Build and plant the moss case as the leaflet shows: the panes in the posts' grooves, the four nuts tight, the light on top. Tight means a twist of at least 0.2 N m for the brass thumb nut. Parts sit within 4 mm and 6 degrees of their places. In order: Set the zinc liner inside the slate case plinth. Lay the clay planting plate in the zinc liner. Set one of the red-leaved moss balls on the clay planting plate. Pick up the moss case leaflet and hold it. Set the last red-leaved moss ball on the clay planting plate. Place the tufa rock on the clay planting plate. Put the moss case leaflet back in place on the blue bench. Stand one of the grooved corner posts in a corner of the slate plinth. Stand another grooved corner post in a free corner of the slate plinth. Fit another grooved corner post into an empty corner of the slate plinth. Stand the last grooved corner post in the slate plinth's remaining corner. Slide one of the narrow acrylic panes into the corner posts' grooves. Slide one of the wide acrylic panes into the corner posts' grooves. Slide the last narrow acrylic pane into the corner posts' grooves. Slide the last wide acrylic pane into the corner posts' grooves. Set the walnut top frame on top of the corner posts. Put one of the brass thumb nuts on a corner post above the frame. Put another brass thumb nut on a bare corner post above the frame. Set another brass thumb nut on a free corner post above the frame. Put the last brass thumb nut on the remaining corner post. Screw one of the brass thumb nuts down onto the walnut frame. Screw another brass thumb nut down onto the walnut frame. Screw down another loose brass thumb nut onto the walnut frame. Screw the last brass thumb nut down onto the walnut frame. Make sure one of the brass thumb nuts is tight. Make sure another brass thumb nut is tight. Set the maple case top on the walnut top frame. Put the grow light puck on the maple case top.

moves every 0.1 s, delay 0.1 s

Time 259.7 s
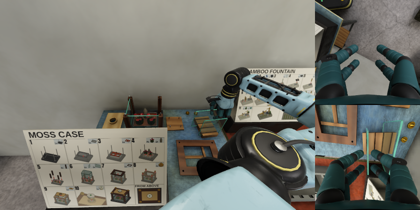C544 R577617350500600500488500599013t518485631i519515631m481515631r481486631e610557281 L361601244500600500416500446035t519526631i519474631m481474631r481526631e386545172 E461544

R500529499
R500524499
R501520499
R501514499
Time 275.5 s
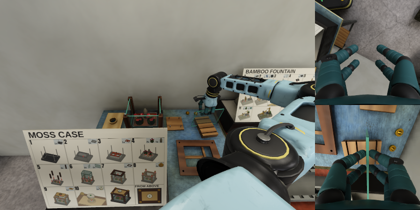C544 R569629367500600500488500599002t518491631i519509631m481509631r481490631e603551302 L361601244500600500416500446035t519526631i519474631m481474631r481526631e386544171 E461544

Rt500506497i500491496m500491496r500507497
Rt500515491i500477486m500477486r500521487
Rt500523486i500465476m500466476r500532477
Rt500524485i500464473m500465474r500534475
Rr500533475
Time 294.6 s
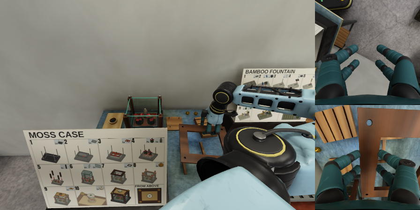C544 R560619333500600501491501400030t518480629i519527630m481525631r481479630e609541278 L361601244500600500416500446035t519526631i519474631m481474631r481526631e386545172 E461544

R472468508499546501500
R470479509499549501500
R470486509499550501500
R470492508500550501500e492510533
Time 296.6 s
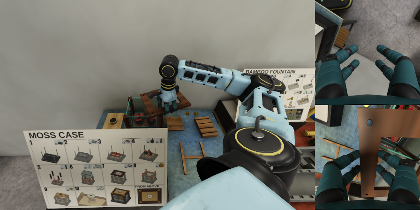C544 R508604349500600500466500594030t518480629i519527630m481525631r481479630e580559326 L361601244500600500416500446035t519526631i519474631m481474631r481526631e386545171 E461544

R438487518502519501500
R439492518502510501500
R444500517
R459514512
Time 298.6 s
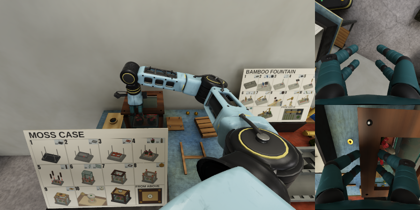C544 R474611352501600505495495600031t518480629i519527630m481525631r481479630e549566336 L361601244500600500416500446035t519526631i519474631m481474631r481526631e387545171 E461544

hold
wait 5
R502500499
R501502499
R501504499
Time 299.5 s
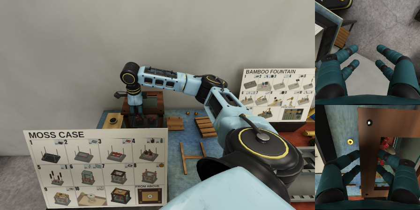C544 R474611352500600505495495600031t518480629i519527630m481525631r481479630e549566336 L361601244500600500416500446035t519526631i519474631m481474631r481526631e387545171 E461544

R501505499
R501506499
R501506499
R501506499
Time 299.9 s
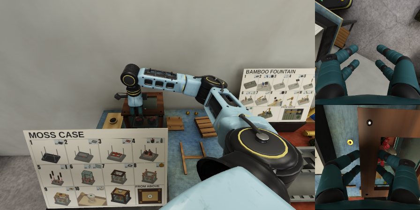C544 R474613352501600505495495600031t518480629i519527630m481525631r481479630e549567336 L361601244500600500416500446035t519526631i519474631m481474631r481526631e387545171 E461544

R501506499501500501500
R501506499
R502506499
R502505499t500520493i500466485m500459477r500535482
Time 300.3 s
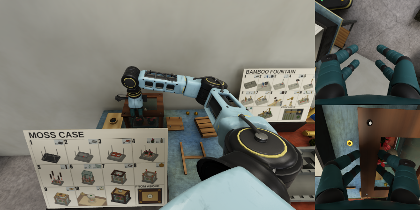C544 R474616352500600505495495600031t518480629i519527630m481525631r481479630e550568336 L361601244500600500416500446035t519526631i519474631m481474631r481526631e387545171 E461544

R501505500
R501505500
R501503499
hold
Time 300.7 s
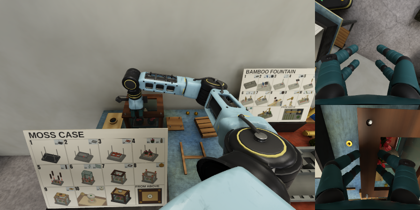C544 R474618352500600505495495600031t518480630i519526630m481525631r481479630e550569336 L361601244500600500416500446035t519526631i519474631m481474631r481526631e387545171 E461544

hold
R501501499500500500500t500516495i500474490m500467485r500528488
Rt500505499i500491498m500488497r500510497
Rt500499500i500501500m500501500r500499500
Rt500497500i500503500m500503500r500497500
Rt500495500i500504500m500504500r500495500
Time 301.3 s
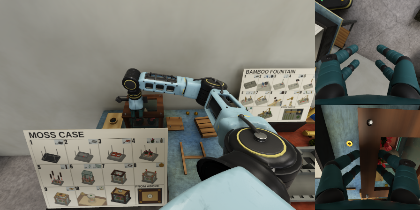C544 R474618352500600505495495600033t518479630i519528630m481527631r481478630e550569336 L361601244500600500416500446035t519526631i519474631m481474631r481526631e387545171 E461544

R501500500t500490500i500507500m500506499r500491500
Rt500492501i500505501m500504500r500492501
Ri500500501m500502500r500495501
R501497499
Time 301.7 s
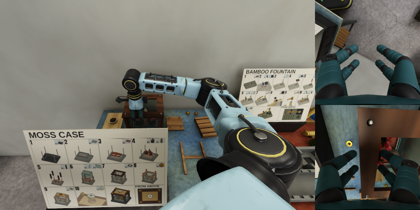C544 R474618352500600505495495600048t518470630i519534631m481532631r481470630e550569336 L361601244500600500416500446035t519526631i519474631m481474631r481526631e387545171 E461544

R501489499
R501480499i500499500
R501481500
hold
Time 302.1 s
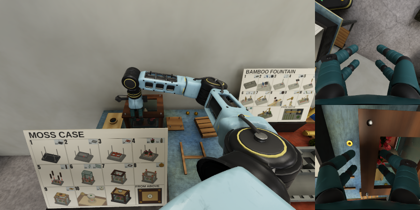C544 R474615352500600505495495600048t518468631i519532631m481532631r481468631e550568336 L361601244500600500416500446035t519526631i519474631m481474631r481526631e387545171 E461544

hold
hold
hold
R506497486499512500500t500505500i500495500m500495500r500505500
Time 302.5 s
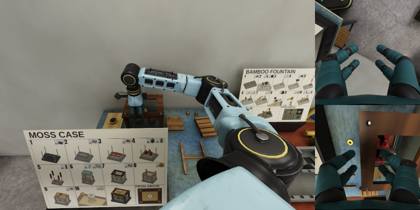C544 R474613352500600505495495600048t518468631i519532631m481532631r481468631e550567336 L361601244500600500416500446035t519526631i519474631m481474631r481526631e387545171 E461544

R510494471498525500500
R517494452497541501500i500495500m500495500r500505500
R520499442496551501500t500504500i500494499m500494499r500506499e519505496
R518523449496545501500t500511498i500484496m500484496r500516496e518509495
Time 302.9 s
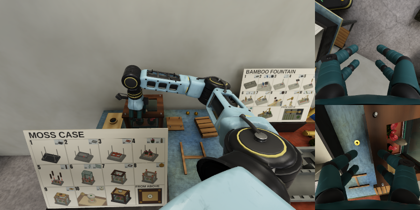C544 R477611342500600503524497597038t518473631i519527631m481528631r481473631e552568336 L361601244500600500416500446035t519526631i519474631m481474631r481526631e387545171 E461544

R513551464497531501500t500501500i500499500m500499500r500501500
R507571481498517500500r500496501
R504576491t500495501
R502566496
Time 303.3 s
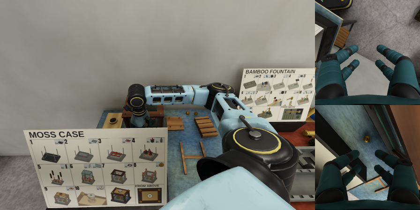C544 R481627332501600500556499583032t518476631i519523631m481524631r481476631e557572334 L361601244500600500416500446035t519526631i519474631m481474631r481526631e387545171 E461544

R502551498500500501500i500502500
R502531499
hold
R501505500
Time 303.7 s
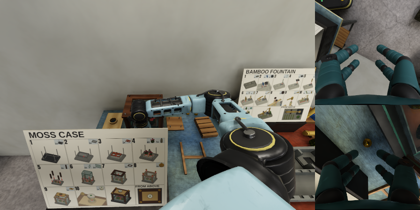C544 R481643331500600500557500582035t518475631i519526631m481526631r481474631e557579332 L361601244500600500416500446035t519526631i519474631m481474631r481526631e387545171 E461544

hold
hold
hold
R500512500
R500525500
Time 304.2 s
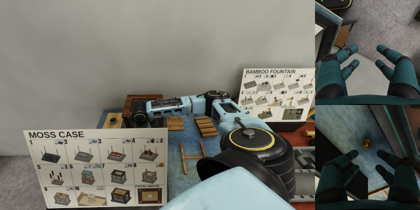C544 R481643331500600500557500582035t518475631i519526631m481526631r481474631e557579332 L361601244500600500416500446035t519526631i519474631m481474631r481526631e387545171 E461544

R500534500
R501535499
R501531499
R501526499
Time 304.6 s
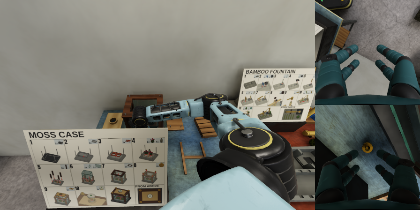C544 R481653331500600500557500582035t518475631i519526631m481526631r481474631e556582330 L361601244500600500416500446035t519526631i519474631m481474631r481526631e387545171 E461544

R501518499
hold
hold
hold
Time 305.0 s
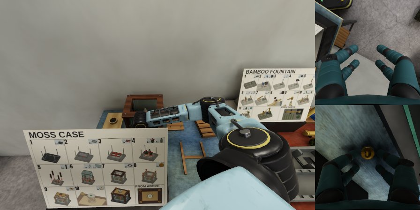C544 R481660331500600500557500582035t518475631i519526631m481526631r481474631e555585329 L361601244500600500416500446035t519526631i519474631m481474631r481526631e387545171 E461544

hold
R501499500t500506500i500494500m500494500r500506500
Rt500512500i500488500m500488500r500512500
R501499501t500511500i500488500r500512500
Rt500504499i500494499m500494499r500506499
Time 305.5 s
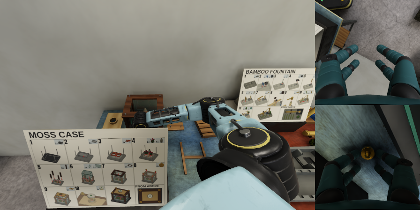C544 R481660331500600500557500582025t518480631i519521631m481521631r481479631e555585329 L361601244500600500416500446035t519526631i519474631m481474631r481526631e387545171 E461544

Rt500511494i500481491m500484492r500516492
Rt500521489i500468482m500472484r500527484
Rt500524487i500464478m500471481r500529481
Rt500525488i500463478m500477485r500523485
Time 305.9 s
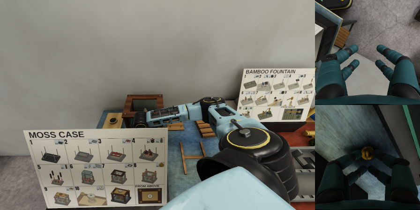C544 R481660331500600500557500582019t518483630i519518631m481505626r481494626e555585329 L361601244500600500416500446035t519526631i519474631m481474631r481526631e387545171 E461544

hold
hold
R501485499i500462477e501491504
R501470499
R501449500
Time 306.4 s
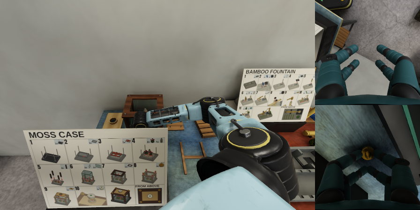C544 R481659331500600500557500582018t518484630i519518631m481505626r481495626e555585330 L361601244500600500416500446035t519526631i519474631m481474631r481526631e387545171 E461544

R501435500
R502425500
R501421500499499500500
R497421505499495499500
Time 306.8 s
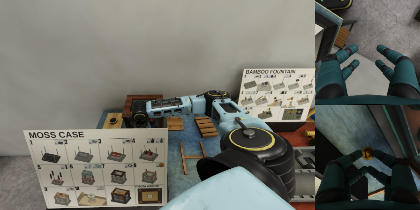C544 R481640331499600501557500582018t518484630i519518631m481505626r481495626e558578332 L361601244500600500416500446035t519526631i519474631m481474631r481526631e387545171 E461544

R490424513500488499500e485476510
R479432525500477499500e472476511
R469442536500467499500e462478510
R463455544500460500500e456481508
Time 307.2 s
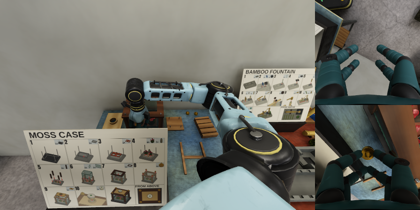C544 R478616335500600500547500588018t518484630i519518631m481505626r481495626e554570335 L361601244500600500416500446035t519526631i519474631m481474631r481526631e387545171 E461544

R463469544500459500500e455484505
R473492533500469500500e467491502
R484511519501481500500e481502499
R494517508e492504499
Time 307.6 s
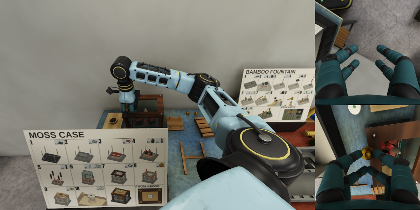C544 R467605348500600499507501600018t518484630i519518631m481505626r481495626e541565337 L362601244500600500416500446035t519526631i519474631m481474631r481526631e387545171 E461544

R499512503501497501500e498505499
hold
hold
hold
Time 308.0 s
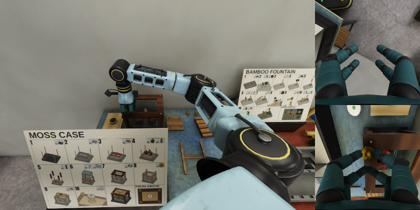C544 R465609351500600500499500600018t518484630i519518631m481505626r481495626e539566337 L361601244500600500416500446035t519526631i519474631m481474631r481526631e387545171 E461544

hold
R501500500
R499501501
R498503501
R497503502
R496504502
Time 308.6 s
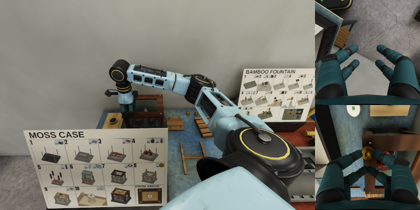C544 R464610351500600500499500600018t518484630i519518631m481505626r481495626e539566337 L361601244500600500416500446035t519526631i519474631m481474631r481526631e387545171 E461544

R496503502
R496503502
R497504502501500500500
R498504502
